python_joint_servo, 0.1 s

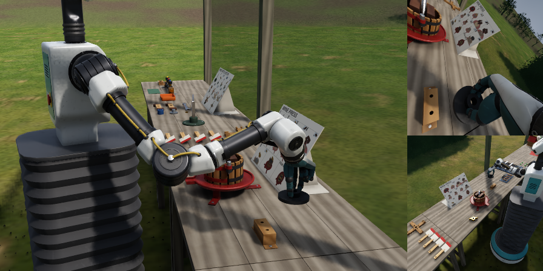R joints 24 43 85 62 -80 -35, 513 -440 165, 0 -1 -100, 84 55 0, 30, tips 15 23 124, 24 68 125, 6 68 126, -10 43 56, -22 42 51. Torso joints 438. Base. Camera -244 -1413 684, 41 87 -28, 90 -43 -1
arm.servo_j([0.422, 0.746, 1.480, 1.084, -1.390, -0.620])
arm.gripper.move(0.030)
arm.move_thumb(0.015, 0.023, 0.124)
arm.move_index(0.024, 0.068, 0.125)
arm.move_middle(0.006, 0.068, 0.126)
arm.move_ring(-0.010, 0.043, 0.056)
arm.move_little(-0.022, 0.042, 0.051)
torso.move(0.438)
base.move(0.000, 0.000, 0.000)

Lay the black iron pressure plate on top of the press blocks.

arm.servo_j([0.424, 0.850, 1.575, 1.244, -1.480, -0.633])
arm.gripper.move(0.016)
arm.move_thumb(0.017, 0.051, 0.115)
arm.move_index(0.022, 0.054, 0.122)
arm.move_middle(0.006, 0.054, 0.120)
arm.move_ring(-0.011, 0.043, 0.055)
arm.move_little(-0.021, 0.042, 0.051)
